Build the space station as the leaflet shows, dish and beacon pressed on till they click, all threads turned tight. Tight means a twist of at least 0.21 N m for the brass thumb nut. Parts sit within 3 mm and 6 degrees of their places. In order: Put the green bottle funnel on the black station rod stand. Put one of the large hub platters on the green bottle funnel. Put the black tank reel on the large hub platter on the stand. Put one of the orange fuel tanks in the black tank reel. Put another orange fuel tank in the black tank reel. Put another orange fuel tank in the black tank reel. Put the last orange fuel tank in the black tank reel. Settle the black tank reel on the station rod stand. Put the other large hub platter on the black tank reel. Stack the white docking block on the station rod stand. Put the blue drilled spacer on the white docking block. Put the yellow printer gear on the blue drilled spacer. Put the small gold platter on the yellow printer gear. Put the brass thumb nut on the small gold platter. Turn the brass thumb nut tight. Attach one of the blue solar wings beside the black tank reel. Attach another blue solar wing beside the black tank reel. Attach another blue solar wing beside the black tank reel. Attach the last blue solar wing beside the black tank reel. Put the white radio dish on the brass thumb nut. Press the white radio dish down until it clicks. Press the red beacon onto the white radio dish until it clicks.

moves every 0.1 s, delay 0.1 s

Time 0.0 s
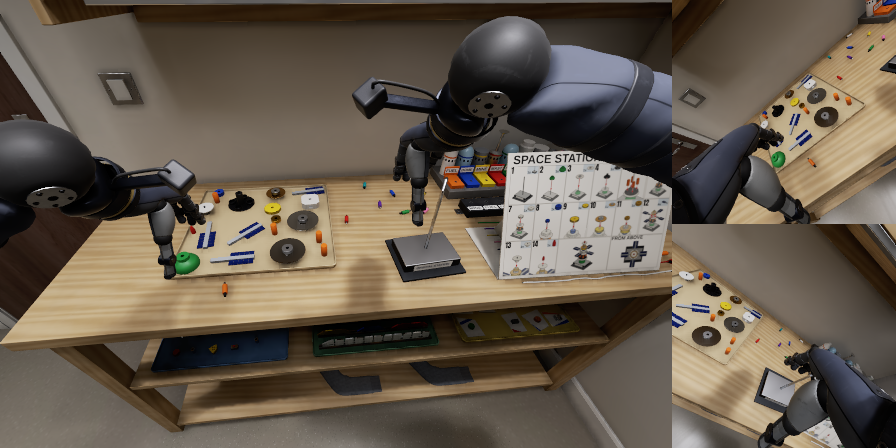C541 R526563338500600500497500600096t515488623i521606624m504606625r487607622l472604602e603538297 L437579327500600500504500400096t515512623i521394624m504394625r487393622l472396602e370563271 E498541

hold
L500507500
L500518500
L500530500
L500538500
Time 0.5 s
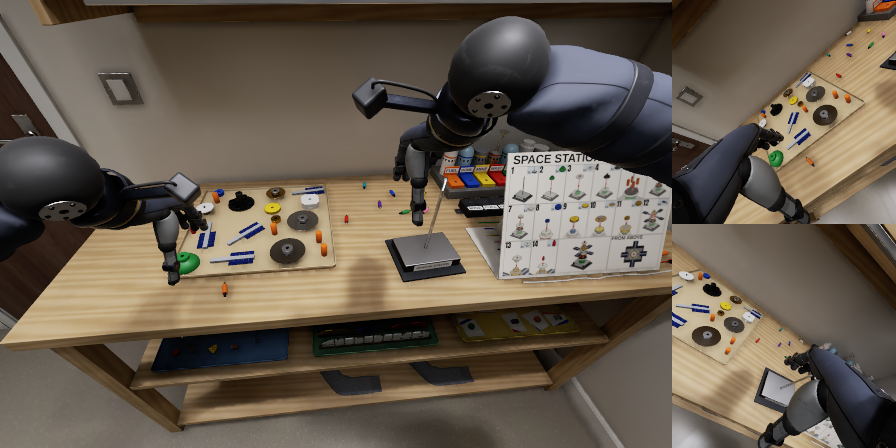C541 R526563338500600500497500600096t515488623i521606624m504606625r487607622l472604602e603538297 L437584327500600500504500400096t515512623i521394624m504394625r487393622l472396602e370564270 E498541

L500537499
L500528499
L500517500
hold
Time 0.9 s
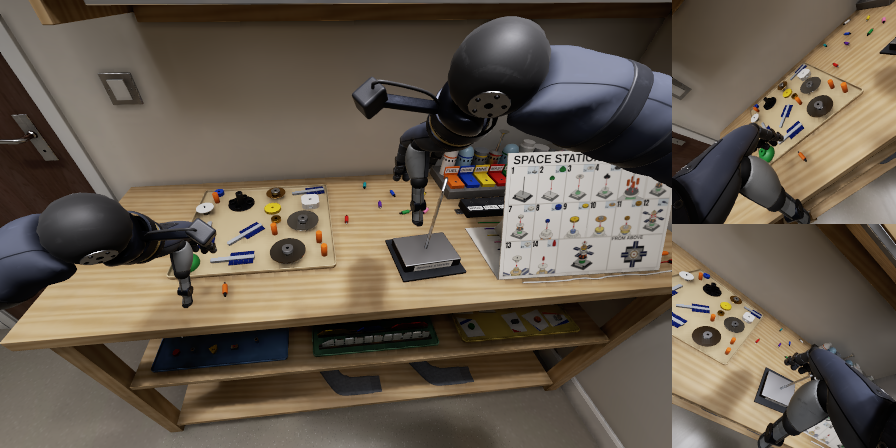C541 R526563338500600500497500600096t515488623i521606624m504606625r487607622l472604602e603538297 L437598327500600500504500400096t515512623i521394624m504394625r487393622l472396602e368569266 E498541

L500501500
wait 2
R500498500 L500498499
R500495500e500495500 L500495500e500493500
R500490499e500489500 L500490500e500488500
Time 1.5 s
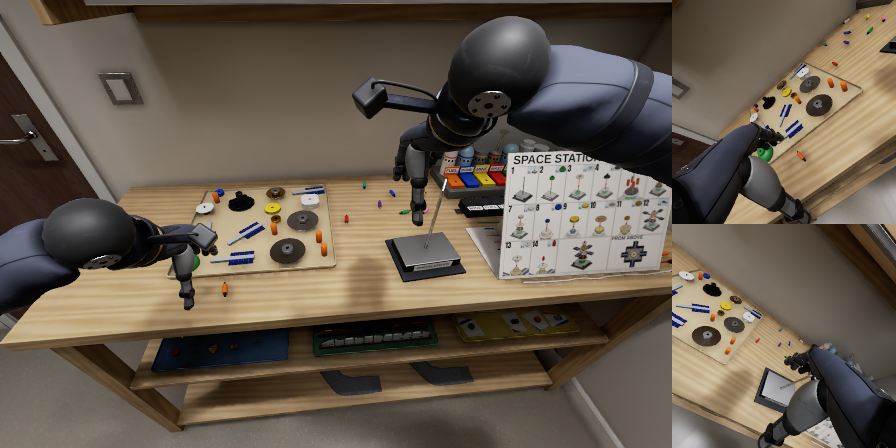C541 R526563338500600500497500600096t515488623i521606624m504606625r487607622l472604602e603538297 L437599327500600500504500400096t515512623i521394624m504394625r487393622l472396602e368570265 E498541

R500485499e500484500 L500485500e500483500
R500480500e500481500 L500480499e500481500
R500476500e499478500 L500476500e500479501
R500475500e499478500 L500475500e500479501
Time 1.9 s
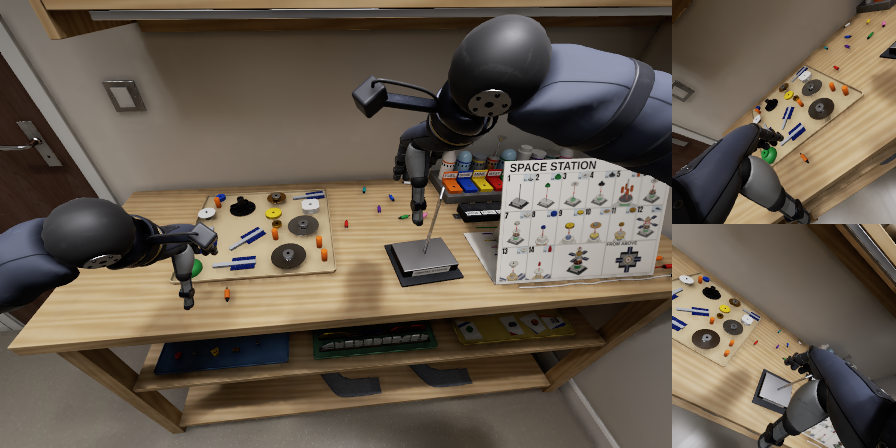C541 R526563338500600500497500600096t515488623i521606624m504606625r487607622l472604602e603537297 L437599327500600500504500400096t515512623i521394624m504394625r487393622l472396602e368569265 E498541

R500478500e500480500 L500478500e500480501
R500481500e500482500 L500482500e500481500
R500483500e500483500 L500483500e500483500
R500483500e500483500 L500482500e500483500
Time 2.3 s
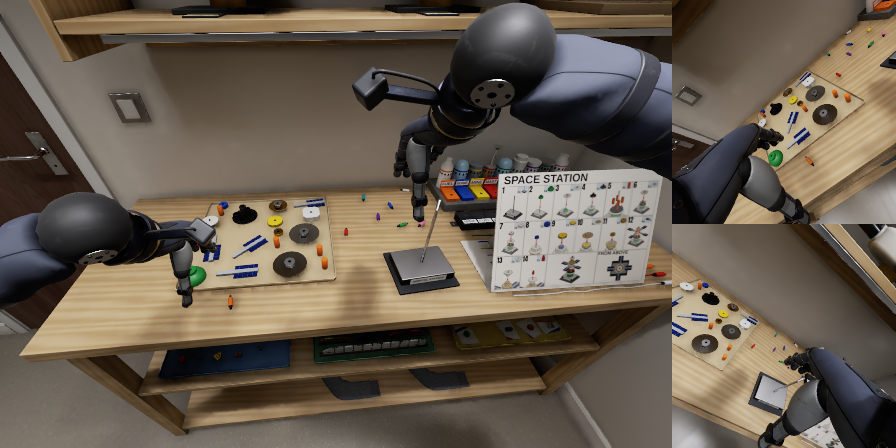C541 R526561338500600500496500600096t515488623i521606624m504606625r487607622l472604602e603537297 L437597327500600500504500400096t515512623i521394624m504394625r487393622l472396602e368569266 E498541

R500483500e500482500 L500482499e500483500
R500482500e500482500 L501482499e500482500
R500482500e500482500 L500482500e500482500
R500482500e500482500 L500482500e500482500
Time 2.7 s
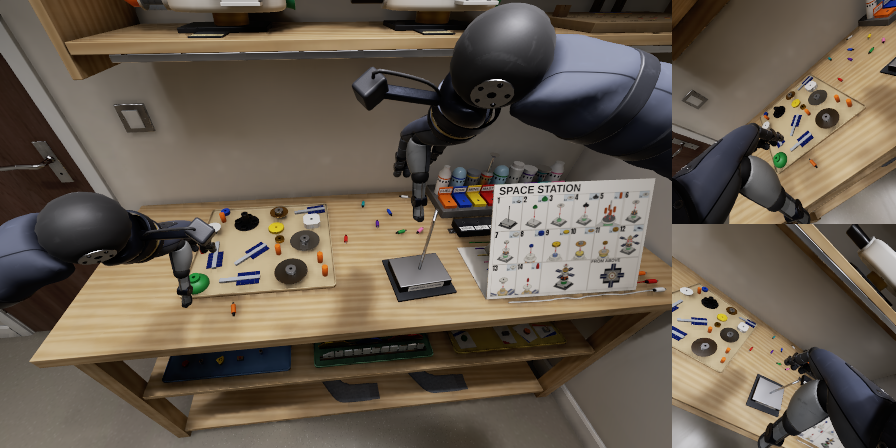C541 R526561338500600500496500600096t515488623i521606624m504606625r487607622l472604602e603537297 L437597327500600500504500400096t515512623i521394624m504394625r487393622l472396602e368569266 E498541

R500483500e501483500 L500483500e500482499
R500481500e501481500 L500482500e500480500
R501481499e501481500 L500481500e500481500
R501480499e500480500 L500480500e500480500
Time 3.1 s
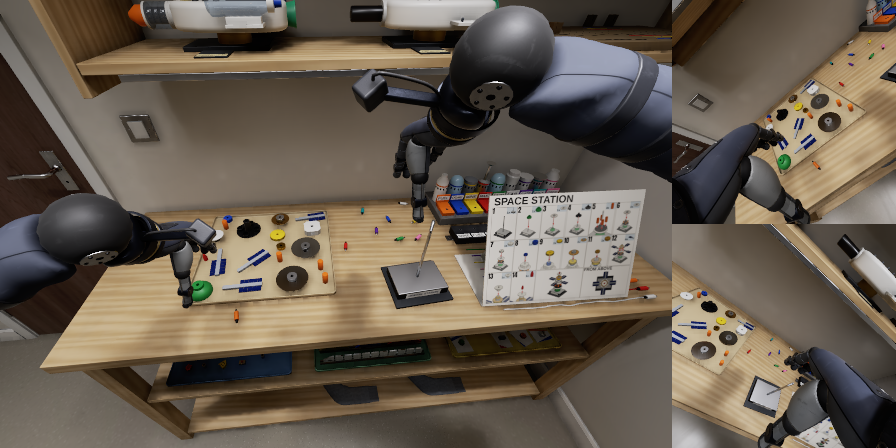C541 R526562338500600500496500600096t515488623i521606624m504606625r487607622l472604602e603537297 L437597327500600500504500400096t515512623i521394624m504394625r487393622l472396602e368569265 E498541

R500479500e500479500 L500479500e500479500
R500479500e500479500 L500479500e500479500
R500479500e500479500 L500479500e500479500
R500479500e500479500 L500479500e500479500
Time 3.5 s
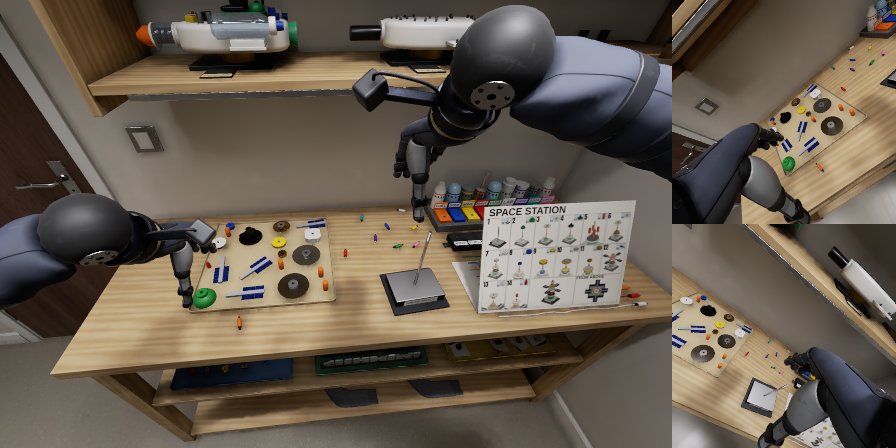C541 R526562338500600500496500600096t515488623i521606624m504606625r487607622l472604602e603537297 L437597327500600500504500400096t515512623i521394624m504394625r487393622l472396602e368569265 E498541

R500478500e500479500 L500478500e500479500
R500479500e500479500 L500479499e500479500
R500480500e500480500 L500480499e500480500
R500482500e500481500 L500482500e500481500
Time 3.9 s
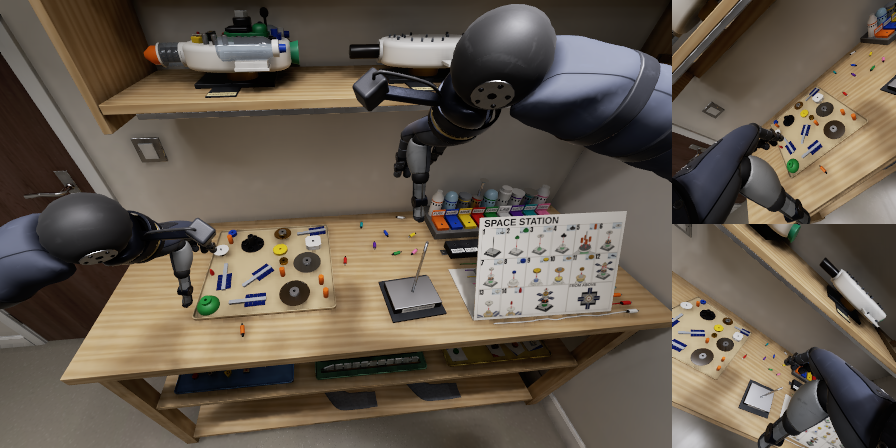C541 R526561338500600500496500600096t515488623i521606624m504606625r487607622l472604602e603537297 L437597327500600500504500400096t515512623i521394624m504394625r487393622l472396602e368569265 E498541

R500486499e501483500 L500486500e500482499
R500491499e501488500 L500491500e500487499
hold
hold
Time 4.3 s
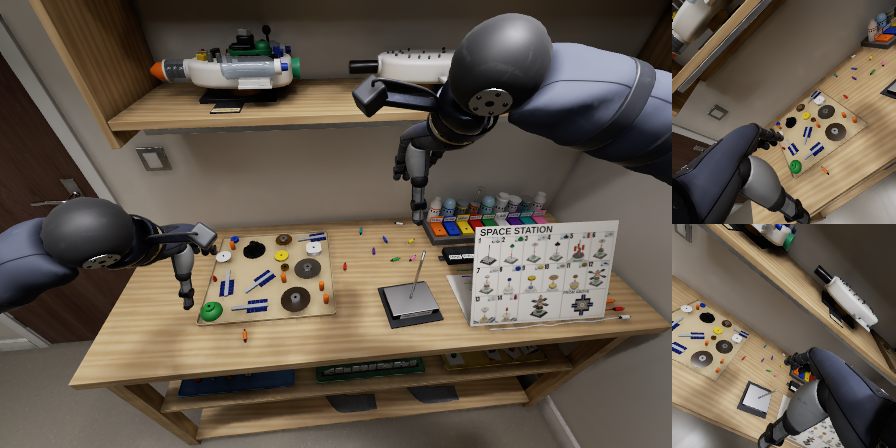C541 R526563338500600500497500600096t515488623i521606624m504606625r487607622l472604602e603538297 L437599327500600500504500400096t515512623i521394624m504394625r487393622l472396602e368569265 E498541

hold
hold
R500499500
B500500499
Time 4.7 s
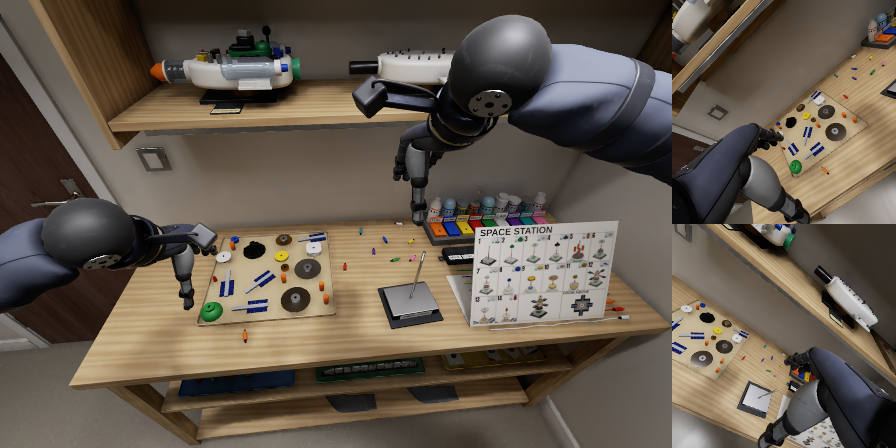C541 R526563338500600500497500600096t515488623i521606624m504606625r487607622l472604602e603538297 L437599327500600500504500400096t515512623i521394624m504394625r487393622l472396602e368569265 E498541

B504500493
B511500480
L501500502 B519499465
R503502505 L503501505 B526499452
